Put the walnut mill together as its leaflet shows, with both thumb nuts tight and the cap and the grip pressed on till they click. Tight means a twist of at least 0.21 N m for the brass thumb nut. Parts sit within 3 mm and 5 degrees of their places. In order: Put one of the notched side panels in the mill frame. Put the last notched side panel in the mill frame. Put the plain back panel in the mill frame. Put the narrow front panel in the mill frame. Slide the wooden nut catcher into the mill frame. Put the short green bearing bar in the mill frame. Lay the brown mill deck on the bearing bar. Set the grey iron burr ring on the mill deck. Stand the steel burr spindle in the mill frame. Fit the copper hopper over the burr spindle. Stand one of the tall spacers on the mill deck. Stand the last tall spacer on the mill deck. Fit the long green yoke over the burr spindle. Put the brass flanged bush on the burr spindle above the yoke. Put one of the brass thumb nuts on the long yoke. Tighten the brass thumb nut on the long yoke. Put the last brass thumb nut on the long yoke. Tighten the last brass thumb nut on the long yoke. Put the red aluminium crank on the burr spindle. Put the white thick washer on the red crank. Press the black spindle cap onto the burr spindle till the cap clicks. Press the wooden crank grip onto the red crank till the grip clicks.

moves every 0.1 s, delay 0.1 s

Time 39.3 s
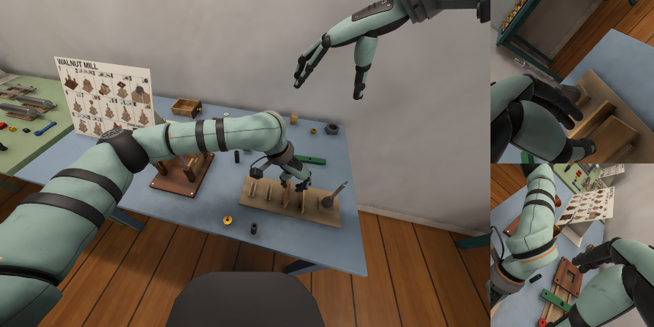C553 R537535318500600500409500541081t513490603i518589604m503590605e609537287 L534601306500600500403500524022t513478605i518443605m503443605e440560303 E500543

L498515500
L498519499
L498521499
L498521499
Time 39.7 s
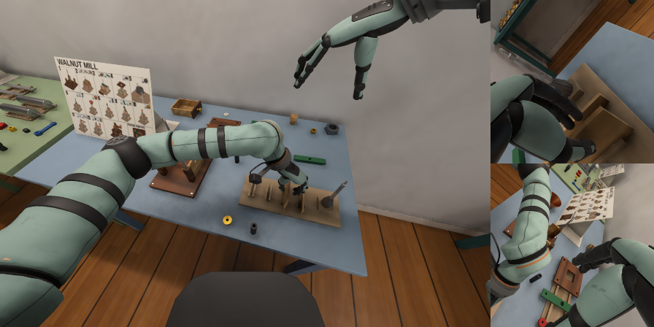C553 R537535318500600500409500541081t513490603i518589604m503590605e609537287 L534608307500600500403500524022t513478605i518443605m503443605e440564302 E500543

L499517499
L499509498
hold
hold
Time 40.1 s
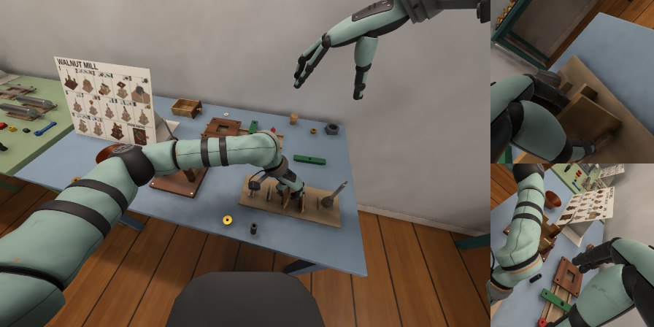C553 R537535318500600500409500541081t513490603i518589604m503590605e609537287 L534615307500600500403500524022t513478605i518443605m503443605e440569301 E500543

hold
hold
hold
L499498500500499500500
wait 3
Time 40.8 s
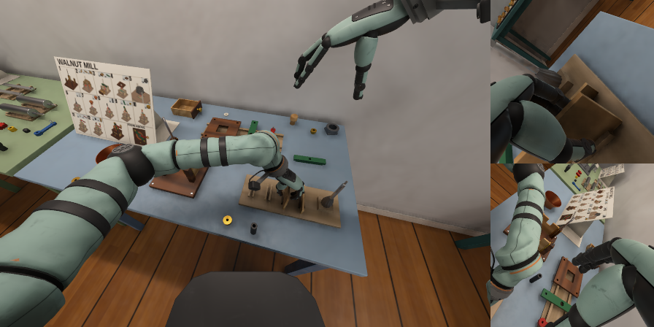C553 R537535318500600500409500541081t513490603i518589604m503590605e609537287 L534614307500600500403500523022t513478605i518443605m503443605e440569301 E500543

Lt500495500i501503500m500503500
Lm500505499
Lt500495500
Lt501494500i500503500m500505499
Lt501493499i500503500m500505499
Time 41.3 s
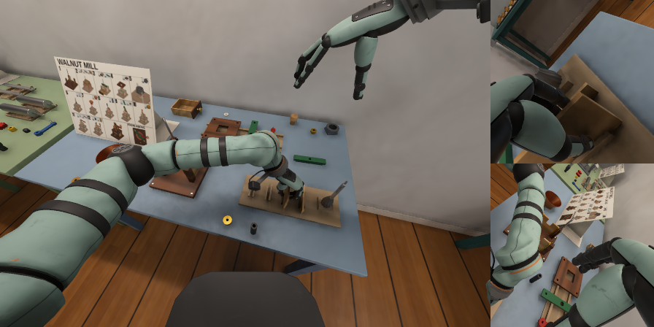C553 R537535318500600500409500541081t513490603i518589604m503590605e609537287 L534614307500600500403500523014t513473605i519446605m503447605e440569301 E500543

Lt501493499i500503500
Lt501492498i500504499m500505498
Lt501493498i499504499m500505498
Lt500492498i499504499
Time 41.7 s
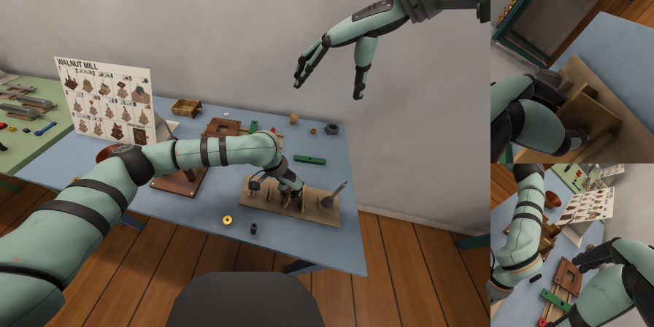C553 R537535318500600500409500541081t513490603i518589604m503590605e609537287 L534615307500600500403500523004t514467604i519450605m503451604e440569301 E500543

Lt500491497i499504499m501505498
hold
Lt500490497i500504499
R499501499 L499497499t499490497
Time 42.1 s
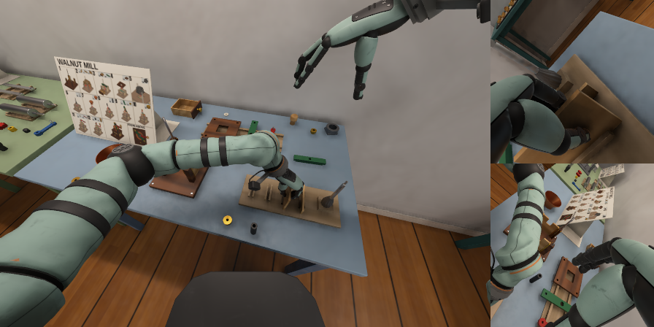C553 R537535318500600500409500541081t513490603i518589604m503590605e609537287 L534615307500600500403500523002t514466604i518451604m504452604e440569301 E500543

R499511499 L499489499t499490496
R498522499 L496480500501499500500
R498532499 L483477507500492500500
R499540499e503535497 L469479515500484500500
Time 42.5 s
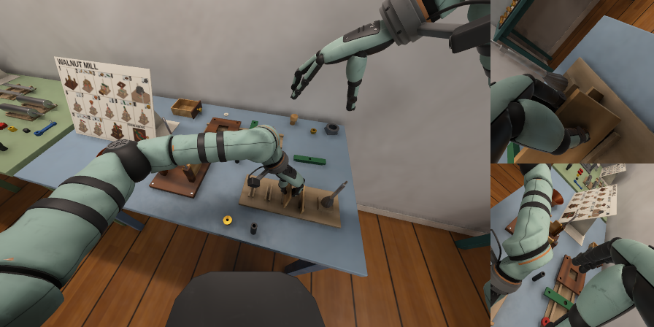C553 R537542319500600500409500541081t513490603i518589604m503590605e610541286 L532609307500600500402500521002t513466604i518451605m504452604e439567302 E500543

R498543498e502539496 L461482520500479500500
R497543499 L457484522500478500500
R498543499499500500500 L456484522500478500500
R499542498 L457484522500477500500
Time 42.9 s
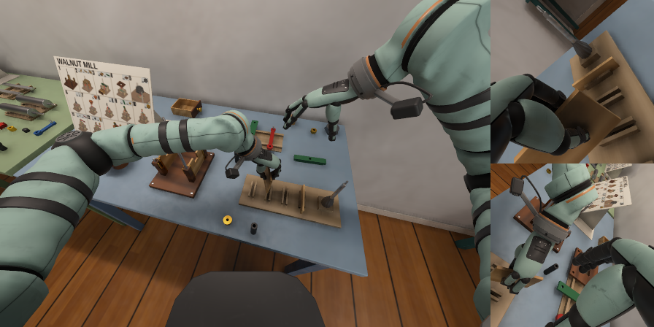C553 R537562318500600500409500542081t513490603i518589604m503590605e612556283 L515602317500600500401500489002t513466604i518451605m504452604e423560301 E500543

R500536498e498531491 L457485521500477500500
R499527499e496526493 L457485521500477500500
R499514499 L457485522500477500500
L456485523500477501500
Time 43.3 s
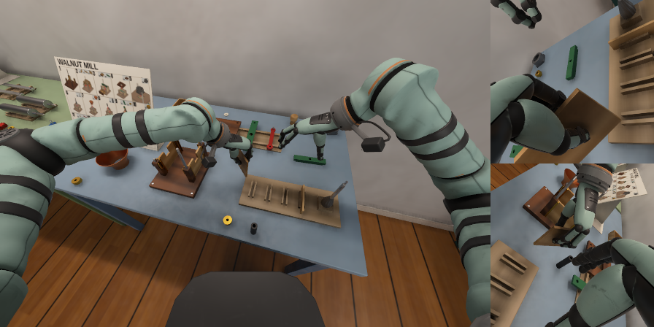C553 R536577319500600499409500542081t513490603i518589604m503590605e612570279 L496596327501600501411501455002t513466604i518451605m504452604e406553295 E500543

L456485522499477501500
L457485522500477500500
R500499499 L457485522500477500500
L457485522500477501500
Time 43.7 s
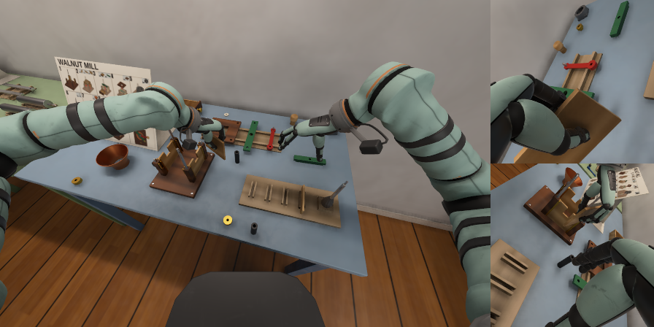C553 R536578319500600499409500542081t513490603i518589604m503590605e612571279 L477590337501600500432501427002t513466604i518451605m504452604e395547288 E500543

L458485522500477501500
L458486521500478501500
L461494520501479501500
L466504517501481501500
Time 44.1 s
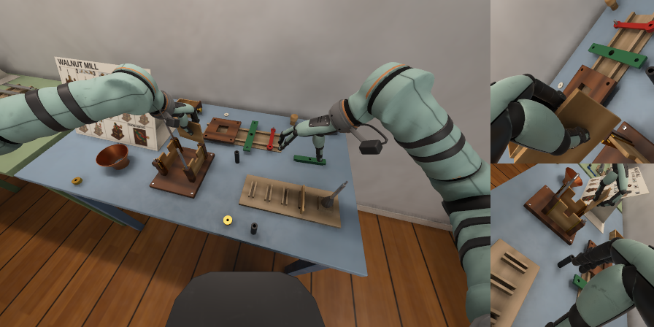C553 R537578319500600499409500542081t513490603i518589604m503590605e612571279 L458584347500600500461500408002t513466604i518451605m504452604e389541282 E500543

L479513510500489500500
L493517503500496500500
L499511500
hold
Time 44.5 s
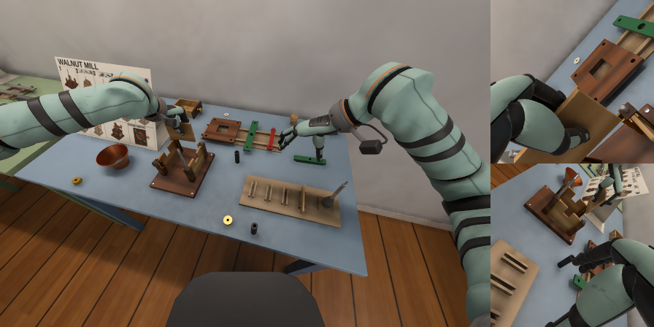C553 R537578319500600499409500542081t513490603i518589604m503590605e612571279 L450590351500600500475500403002t513465604i518451605m504452604e387543280 E500543

hold
hold
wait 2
L501499499
hold
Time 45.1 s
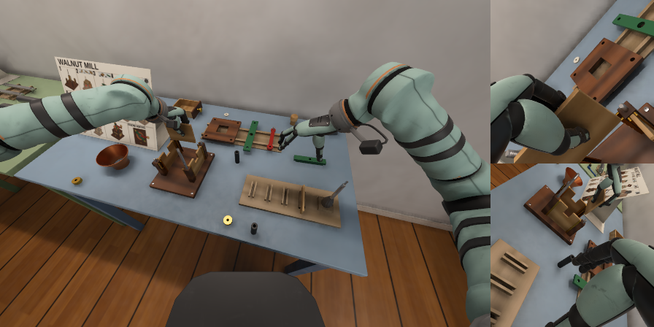C553 R537578319500600499409500542081t513490603i518589604m503590605e612571279 L450591352500600500475500403002t513465604i518451605m504452604e387543281 E500543

R501499499
hold
hold
hold
L502500504504502503500
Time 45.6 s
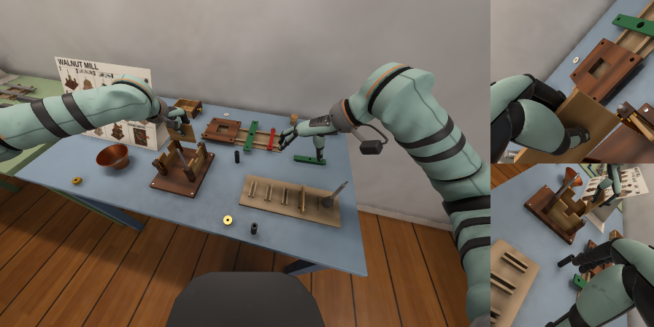C553 R537578319500600499409500542081t513490603i518589604m503590605e612571279 L450591351500600500475500403002t513465604i518451605m504452604e387543281 E500543

L504503508507505505500
L503506506506504504500
L502507502504502503500e504503504
L502507499
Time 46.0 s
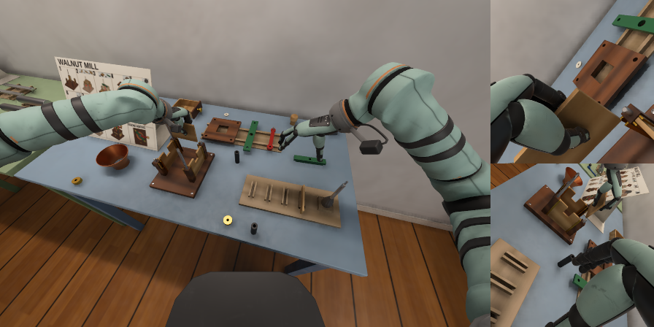C553 R537578319500600499409500542081t513490603i518589604m503590605e612571279 L451593354495600507470505405002t513465604i518451605m504452604e388545282 E500543

L501505499
L500503499500500498500
L500502499499500497500
L499501499499500496500
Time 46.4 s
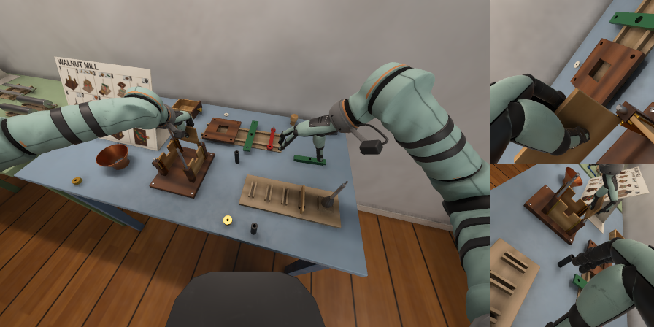C553 R537578319500600499409500542081t513490603i518589604m503590605e612571279 L452596355495599509469506405002t513465604i518451605m504452604e389546282 E500543

L499501499499500496500
L498503499499500497500
L498504499499500497500
hold
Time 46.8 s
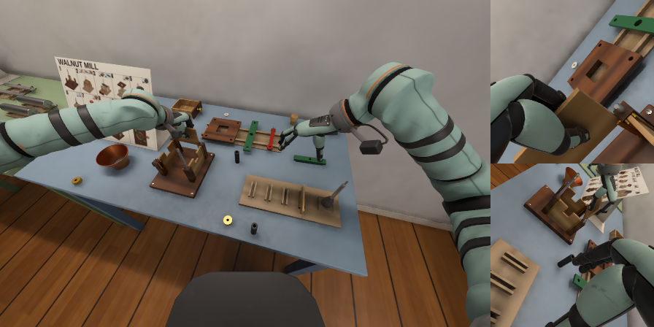C553 R537578319500600499409500542081t513490603i518589604m503590605e612571279 L451597355500600507469506405002t513465604i518451605m504452604e388547281 E500543

hold
R500498499
L500499499
L500500499
L500509499
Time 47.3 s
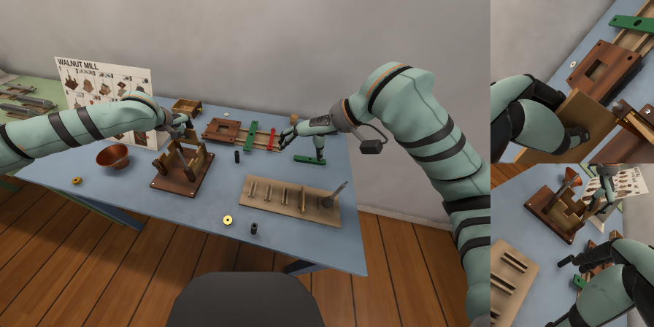C553 R537578319500600499409500542081t513490603i518589604m503590605e612571279 L451598355502600506470506405002t513465604i518451605m504452604e387548281 E500543

L500519499
L500525499501500499500
L500526499
L500522499
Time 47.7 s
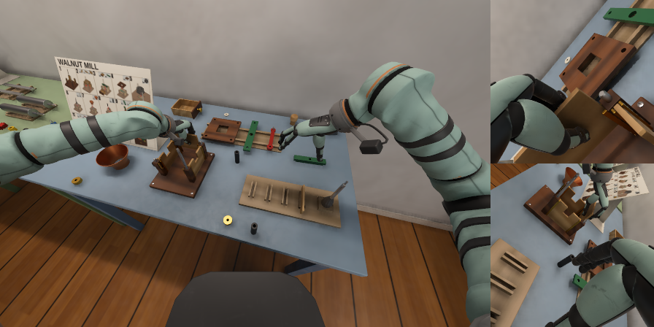C553 R537578319500600499409500542081t513490603i518589604m503590605e612571279 L451604355502600506470506405002t513466604i518451605m504452604e388552281 E500543

L500516499
L499510498
hold
hold
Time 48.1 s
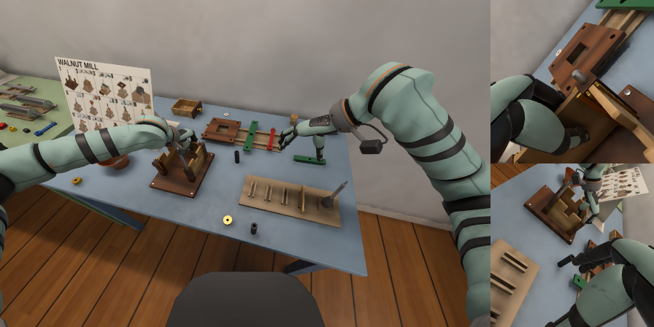C553 R537578319500600499409500542081t513490603i518589604m503590605e612571279 L451614355502600506470507405001t513466604i518451605m504452604e388557281 E500543

L500499499t499497499i500503499m500504498
Lt500499500i500501500m500501500
Lt500501500i500499500m500499500
Li500498500m500498500
Lt500501500i500498500m500498500
Lt500502500i500497500m500497500
Lt500504500i500496500m500497500
Lt500504500i500498500m500498500
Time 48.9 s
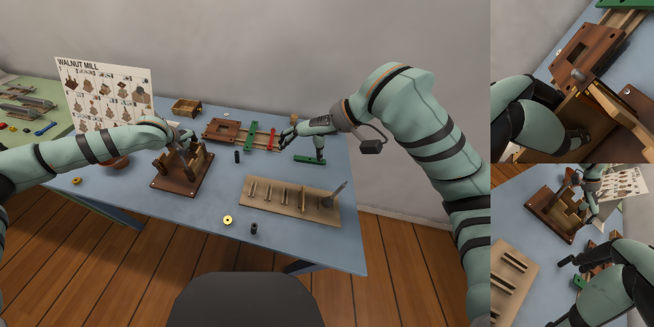C553 R537578319500600499409500542081t513490603i518589604m503590605e612571279 L451614355502600507470507405006t513468604i518449605m504449604e388557281 E500543

Lt500505500
Lt500505500m500499501
hold
Lm500499501
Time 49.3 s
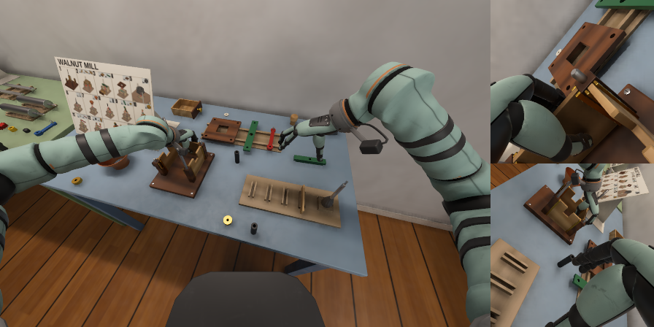C553 R537578319500600499409500542081t513490603i518589604m503590605e612571279 L451614355502600507470507405013t513473604i518447605m504447604e388557281 E500543

Li499499500
hold
hold
R500483499 L500487499t500503500i500497500m500497500
R500467499 L500474499
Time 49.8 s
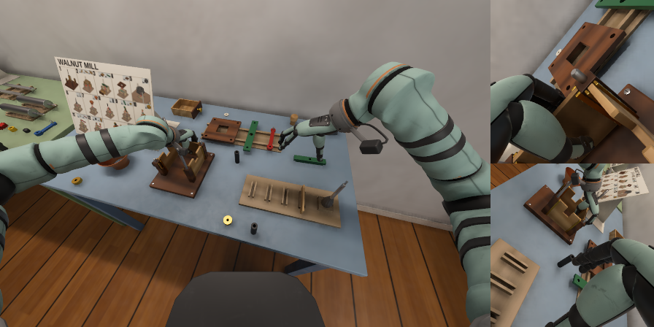C553 R537577319500600499409500542081t513490603i518589604m503590605e612571279 L451613355502600507470507405016t513475604i517446605m504446605e388557281 E500543

R500500499 L500499498500501500500t500501500i500500501m500499500
Li500501500
hold
R500498499 L501498499500500499500
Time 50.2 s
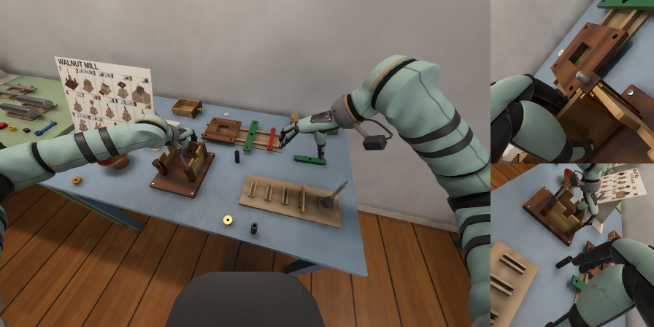C553 R537575319500600499409500542081t513490603i518589604m503590605e613568279 L451613355501600507470507405019t513477604i517445605m504445605e388556281 E500543

hold
L500498499
L500498499499498500500
L501497500497496500500
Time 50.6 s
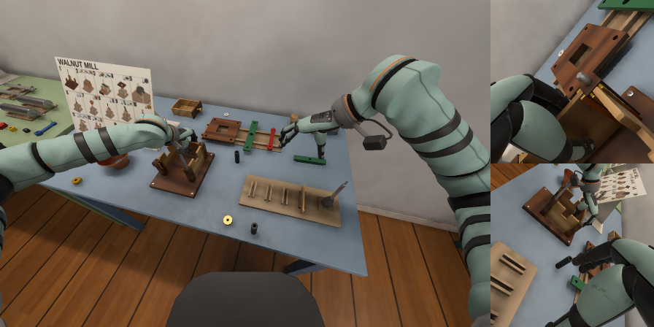C553 R537575319500600499409500542081t513490603i518589604m503590605e613568280 L451613355502600507471507405019t513476604i517445605m504445605e388556281 E500543

L502494500496495501500
L501491500496495501500
L500486500497497501500
L500481499498499500500
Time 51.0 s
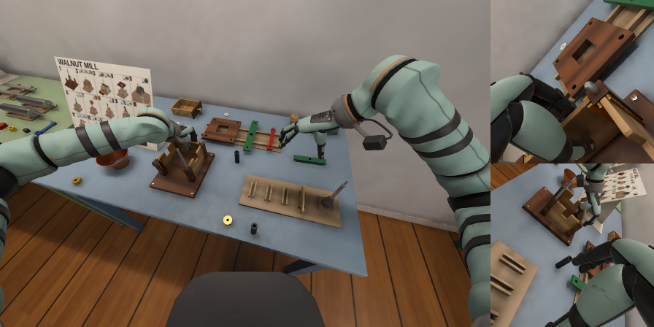C553 R537575319500600499409500542081t513490603i518589604m503590605e613568279 L451610355501600501478501403019t513476604i517445605m504445605e390555283 E500543

L500480499499500500500
L500481499500502500500
L500487499
L500494499
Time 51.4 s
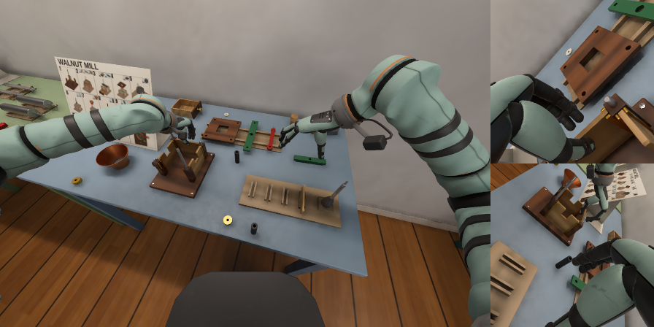C553 R537575319500600499409500542081t513490603i518589604m503590605e613568280 L451602355501600500476500403019t513476604i517445605m504445605e390550283 E500543

hold
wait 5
L500499498
hold
hold
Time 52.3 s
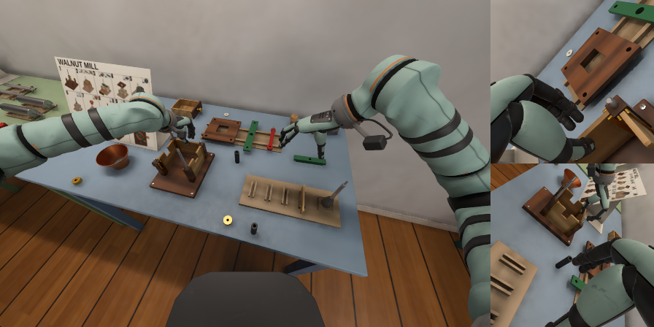C553 R537575319500600499409500542081t513490603i518589604m503590605e613568279 L451602355501600500476500403019t513476604i517445605m504445605e390550283 E500543

R500483498e498492506 L501488498t500502500i500498500m500498500
R500467499e498478510 L505477497500502500500
R500455499e498467512 L516474491500508501500
R500448498e496461512 L529477484500514500500
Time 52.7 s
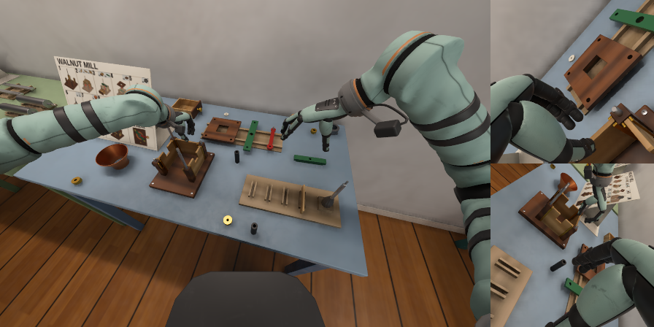C553 R537566319500600499409500542081t513490603i518589604m503590605e612563281 L453596354500600500473500404022t513478604i518444605m504443605e390547283 E500543

R501445498e494461511 L538489480500518500500
R500446499 L543501478500520500500
R500453499 L546508476500521500500
R500462499 L546509476500521500500
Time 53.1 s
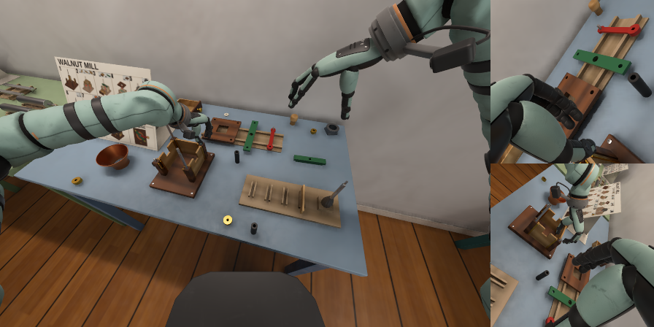C553 R537543319500600499409500541081t513490603i518589604m503590605e610545286 L470594345500600500448500415023t513478604i518443605m504443605e393547287 E500543

R500478499 L545509477499521500500
L545510476499522500500
L545510476500521499500
L546509477500521499500
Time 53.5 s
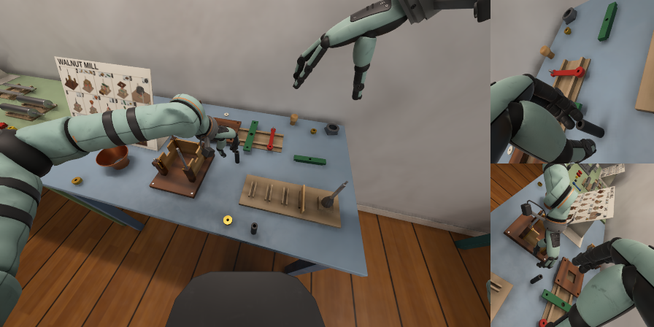C553 R537535319500600499409500541081t513490603i518589604m503590605e609537287 L488598337499600500426499433023t513478604i518443605m504443605e403552293 E500543

L545509477500521500500
L545509476500521499500
L544509476500521499500
L544509476500521500500
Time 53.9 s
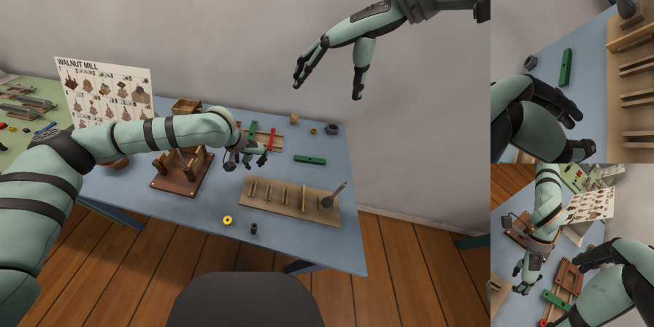C553 R537535319500600499409500541081t513490603i518589604m503590605e609537287 L511603325500600500407500464023t513478604i518443605m504443605e416557299 E500543

L545509476500521500500
L544509476500521499500
L544509476501521499500
L543509477501520499500
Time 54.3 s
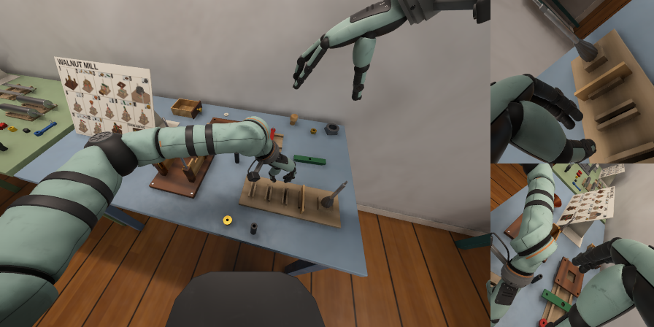C553 R537535319500600499409500541081t513490603i518589604m503590605e609537287 L531608315499600500400499496023t513478604i518443605m504443605e434562302 E500543

L540508478500519499500
L534506481500517499500
L520503489
L505500496501502500500
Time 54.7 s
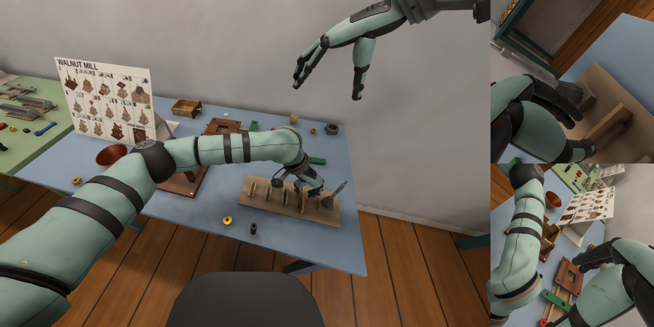C553 R537535319500600499409500541081t513490603i518589604m503590605e608537287 L547612307500600500403500523023t513478604i518443605m504443605e453566301 E500543

hold
hold
hold
hold
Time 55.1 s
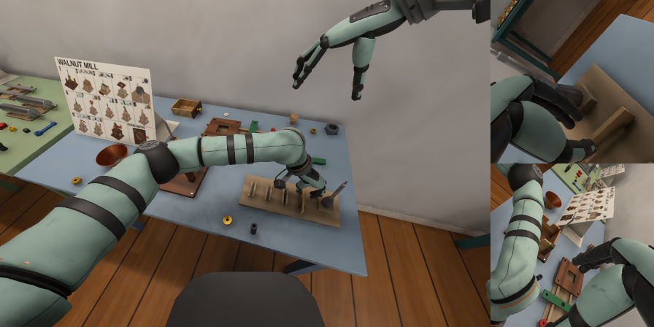C553 R536535319500600499409500541081t513490603i518589604m503590605e609537287 L548612307500600500403500524023t513478604i518443605m504443605e455566301 E500543

R499498498
hold
L498498500
hold
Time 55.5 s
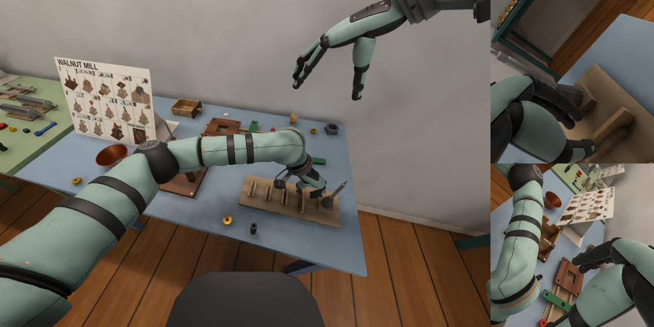C553 R536535318500600499409500541081t513490603i518589604m503590605e608537287 L548612307500600500403500524023t513478604i518443605m504443605e454566301 E500543

L499499499
hold
L499502498
L498508498499501499500
L498513499
